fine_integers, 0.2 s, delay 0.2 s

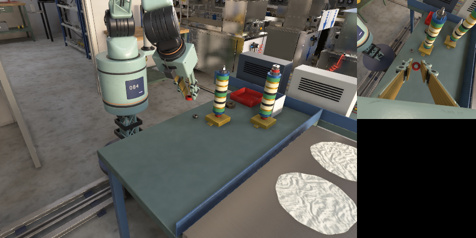R 650 -63 215, -18 53 -83, 95 31 0, 30. Camera 1252 -669 609, -63 58 -52, 67 75 2
64969,-6345,21475,-15359,-21252,-4669,3037

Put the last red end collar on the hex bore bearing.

65071,2266,28191,-16131,-20546,-5114,2174
